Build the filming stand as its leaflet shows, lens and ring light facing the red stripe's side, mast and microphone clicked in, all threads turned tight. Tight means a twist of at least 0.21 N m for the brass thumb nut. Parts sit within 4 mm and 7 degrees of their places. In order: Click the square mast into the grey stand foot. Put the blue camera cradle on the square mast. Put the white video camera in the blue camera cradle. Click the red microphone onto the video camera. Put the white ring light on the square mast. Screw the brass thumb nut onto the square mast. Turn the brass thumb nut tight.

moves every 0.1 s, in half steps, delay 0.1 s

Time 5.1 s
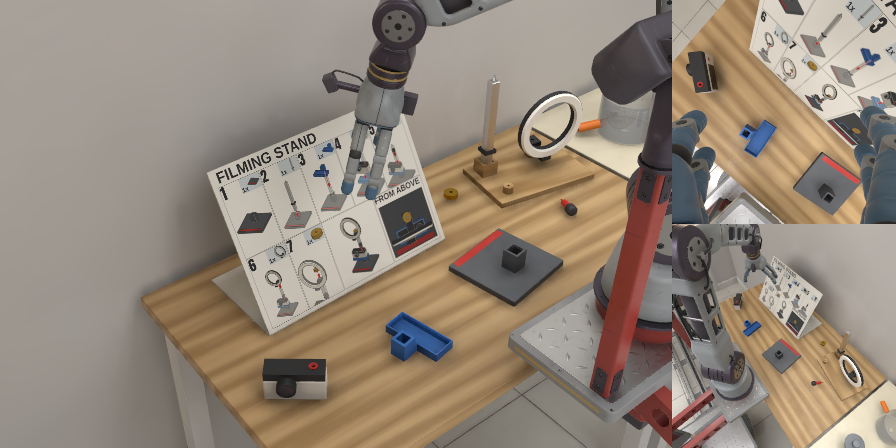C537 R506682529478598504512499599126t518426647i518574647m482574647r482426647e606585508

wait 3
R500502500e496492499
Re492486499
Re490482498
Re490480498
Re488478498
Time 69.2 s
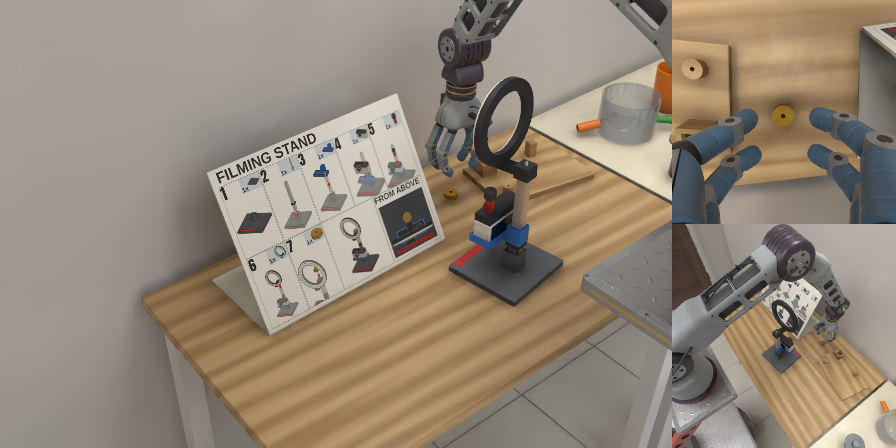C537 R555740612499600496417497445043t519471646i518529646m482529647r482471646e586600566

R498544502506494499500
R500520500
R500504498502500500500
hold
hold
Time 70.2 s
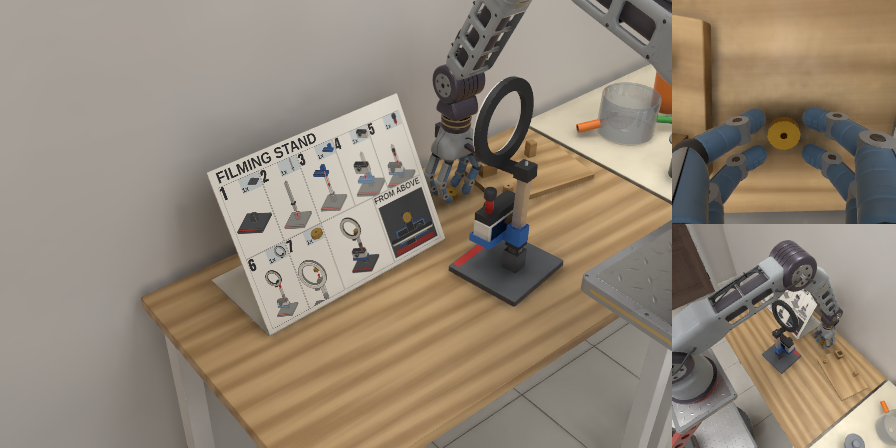C537 R554755613500600500419500441028t519479646i518522647m482522647r482477646e582612568

Rt500502500i500495500m500495500r500505500
Rt500504499i500494498m500494498r500506498
Rt500501500i500499500m500499500r500501500
Rt500504500i500496500m500496500r500504500
Rt500503501
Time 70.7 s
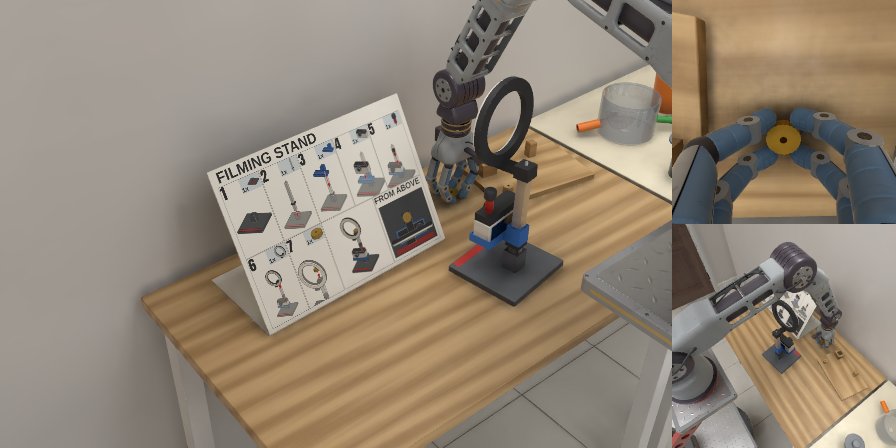C537 R554756613500600501419501441011t519487646i518513646m482513646r482486646e582613569

Rt500501500i500499500m500499500r500501500
Rt500504498i500495498m500494497r500506498
Rt500506497i500492496m500491496r500508496
Ri500492497r500508497
hold
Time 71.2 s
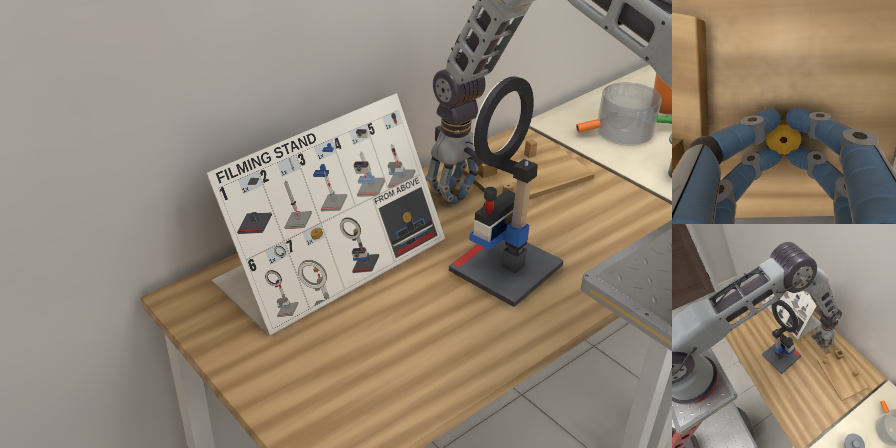C537 R555756613500600501419501441003t519490645i518509645m482509645r482490645e582613569

Rm500493498
Rt500504498i500494497r500507497
Rt500505498i500493497m500493497
R500492500m500493497
R502476498r500508497
R509458495500494502500i500493497m500493497
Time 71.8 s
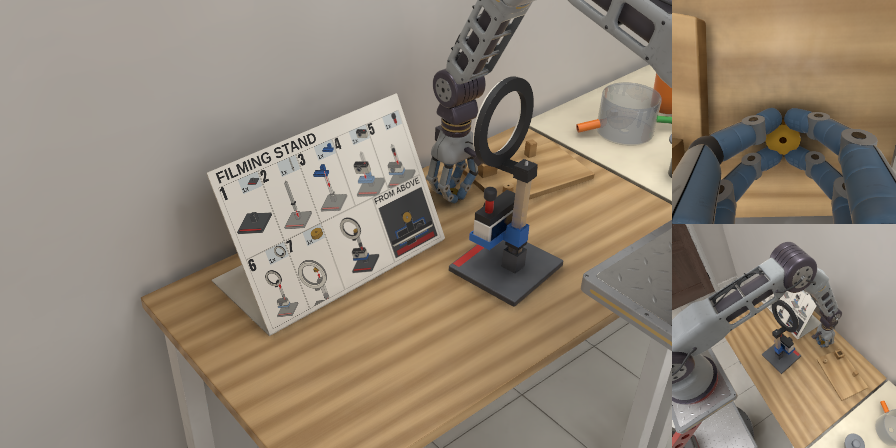C537 R554756613500600501419501441002t519491645i518509645m482508645r482490645e582613569

R520444491498486502500m500492497
R533432485497480504500t499505498i500492497r500508497
R550422478497476504500t499506498i500491496m500491496r500510496
R566420471497472504500
R573424464497470504500
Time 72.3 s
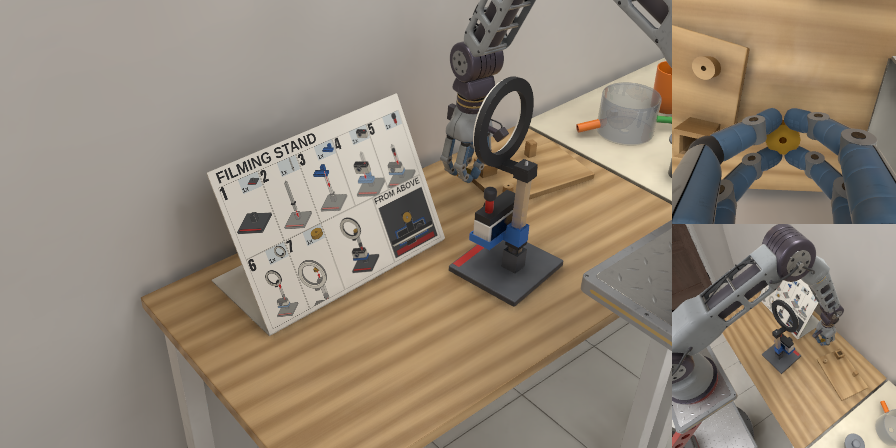C537 R564737608497600500430498428001t519491645i518508645m482508645r482491645e592591564

R578430458498470502500r500509496
R579434454498470502500t500505498i500492497r500508497
R579438451498470502500i500493497m500493497
R578440444500470502500t500504498r500507497
R572442437500468500500i500494497
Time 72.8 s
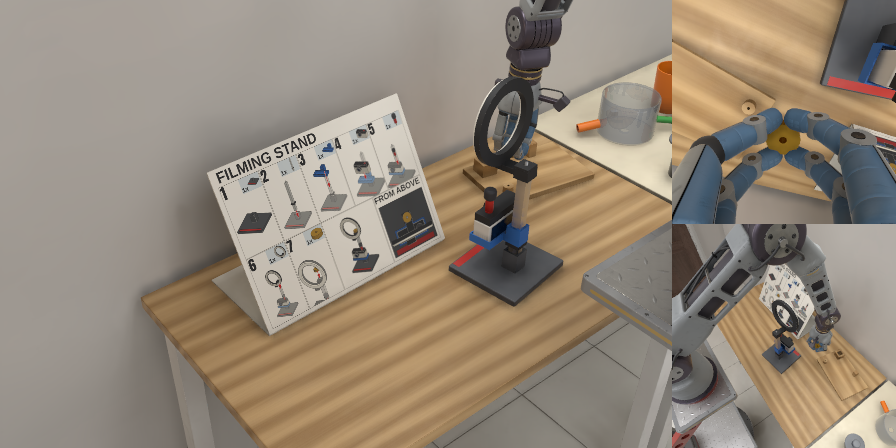C537 R583720597495600497451495413001t519492645i518508645m482508645r482490645e604574558

R565442430500466500500m500494497r500506497
R550440421502466500500
R533440412504466499500t499504498i500493497m500493497r500507497
R512442407504464499500t499505498i500492497m500492497r500509497
R494444406506462499500t499506497i500491496m500491496r500510496
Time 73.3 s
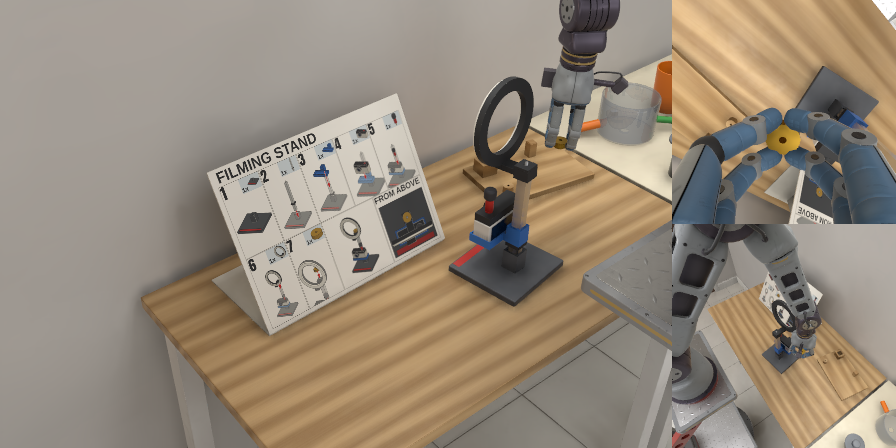C537 R598704577495600499481498402001t519491645i518508645m482508645r482490645e615555541

R475446407506458499500
R456452411506456499500
R437462430504454499500
R420476456504450499500
R422494481502456498500
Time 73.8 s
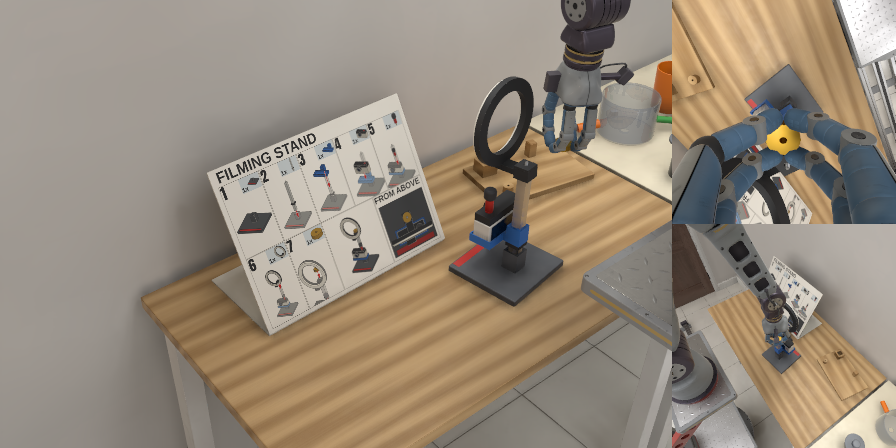C537 R589690553495600503521504402000t519492645i518508645m482508645r482491645e615542516

R443514499500470498500
R468520507500484500500
R487512504
hold
hold
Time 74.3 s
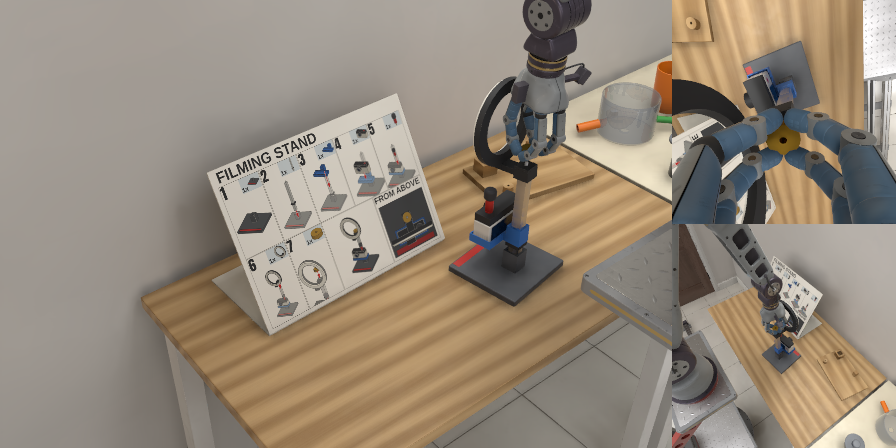C537 R577692551496600504544505411000t519492645i518508645m482508645r482491645e608545516

hold
R500502500
R500506502
R500510502498500500500
R500510502
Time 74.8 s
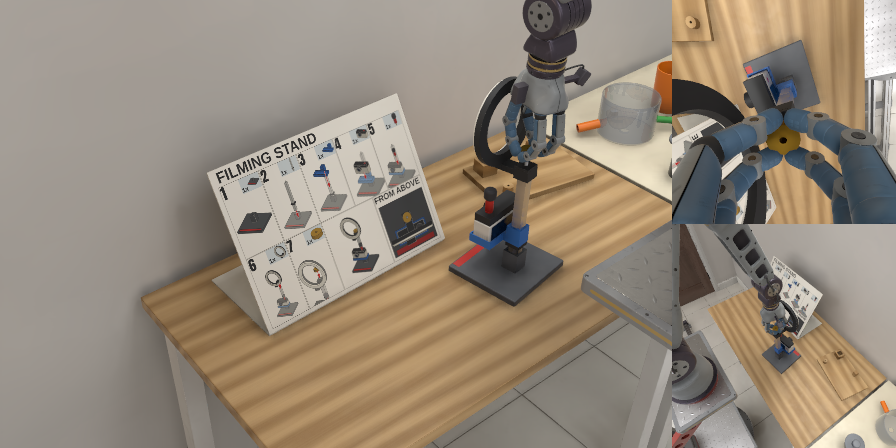C537 R577692552496600504544505410000t519492645i518508645m482508645r482491645e607545517

R500510500
R500508500
R500508500
R500506500
hold
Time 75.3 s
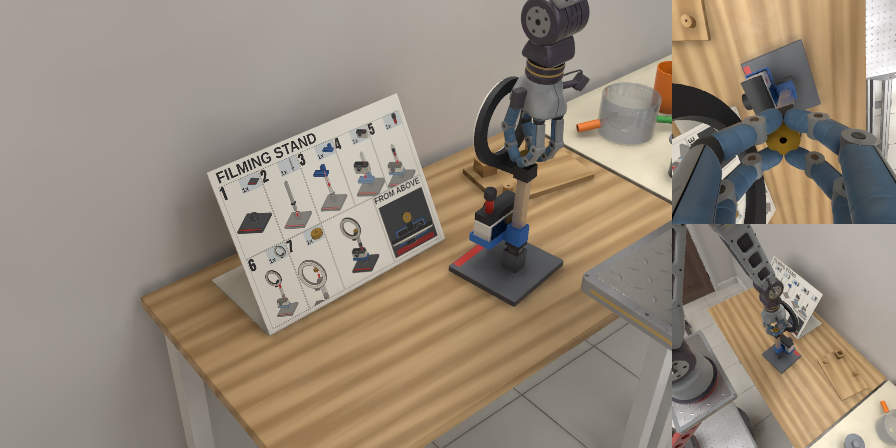C537 R577695552496600503544505410000t519492645i518508645m482508645r482491645e606546519

hold
R500500500500518500500
R500500500500542502500i500490496m500490495r500510495
R500500500497574504500t500507497r500511495
R502500500497602506500m500489495
